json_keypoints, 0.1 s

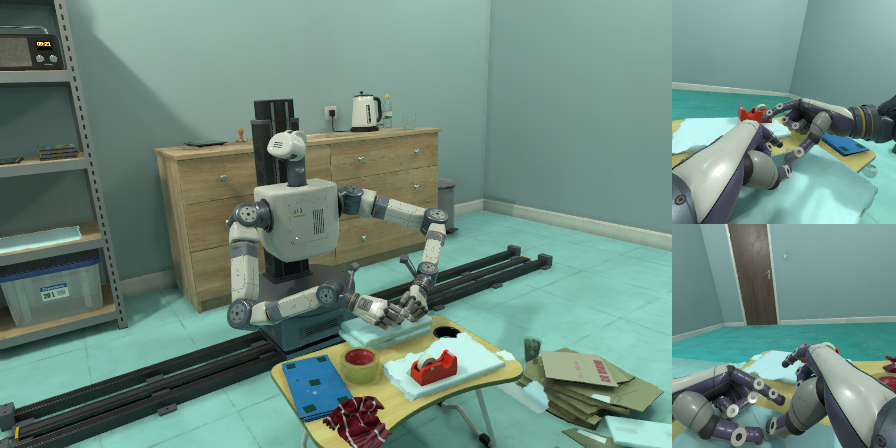R 631 25 351, 26 73 -63, 94 -4 34, 53, tips 10 1 124, 21 93 125, 6 45 63, -10 43 56, -22 42 51. L 580 42 331, -5 -83 -56, -91 27 -31, 10, tips 13 -43 123, 12 -91 127, 6 -45 62, -10 -43 56, -22 -42 51. Base. Camera 1568 -718 978, -83 48 -27, 51 86 -5
{"right": {"points": [600.2, -63.1, 426.3, 596.5, 26.2, 338.3, 665.3, 23.6, 363.1], "thumb": [10.1, 1.0, 124.1], "index": [21.2, 93.1, 125.5], "middle": [6.3, 45.2, 62.6], "ring": [-10.2, 42.8, 56.1], "little": [-22.0, 41.9, 50.7]}, "left": {"points": [586.3, 141.9, 397.5, 566.0, 46.5, 326.0, 593.5, 38.4, 335.3], "thumb": [13.1, -42.9, 123.2], "index": [11.6, -90.8, 127.0], "middle": [6.3, -45.2, 62.4], "ring": [-10.2, -42.7, 55.5], "little": [-21.7, -42.2, 50.7]}, "base": [0.0, 0.0, 0.000]}

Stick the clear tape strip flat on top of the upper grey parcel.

{"right": {"points": [600.2, -63.1, 426.3, 596.2, 26.2, 338.2, 665.6, 23.5, 363.2], "thumb": [10.9, 0.9, 124.0], "middle": [6.3, 44.5, 63.1], "ring": [-10.6, 42.3, 55.9], "little": [-21.3, 41.1, 51.4]}, "left": {"points": [586.3, 141.9, 397.6, 565.6, 46.7, 325.9, 594.0, 38.3, 335.5], "thumb": [13.3, -43.1, 123.2], "index": [11.6, -91.8, 127.0], "ring": [-10.4, -42.6, 55.7], "little": [-21.8, -42.2, 51.0]}, "base": [0.0, 0.1, 0.000]}
